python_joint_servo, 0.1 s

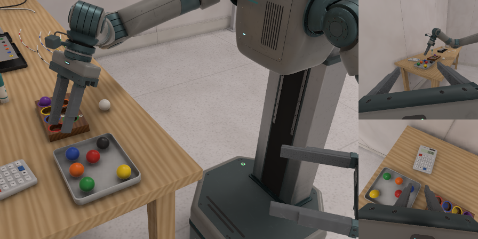R joints 69 16 -56 94 48 -98 -137, 733 -27 100, 44 13 -89, 30 -95 0, 43. L joints -10 41 44 112 120 -75 133, 471 442 171, 62 -78 -7, -78 -62 8, 128. Torso joints 608. Camera 868 734 608, -44 -70 -57, -85 53 1
right.servo_j([1.201, 0.279, -0.984, 1.641, 0.841, -1.710, -2.391])
right.gripper.move(0.043)
left.servo_j([-0.174, 0.715, 0.766, 1.962, 2.091, -1.309, 2.323])
left.gripper.move(0.128)
torso.move(0.608)

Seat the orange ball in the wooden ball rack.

right.servo_j([1.204, 0.155, -1.022, 1.540, 0.791, -1.669, -2.390])
left.servo_j([-0.174, 0.714, 0.765, 1.961, 2.091, -1.310, 2.320])
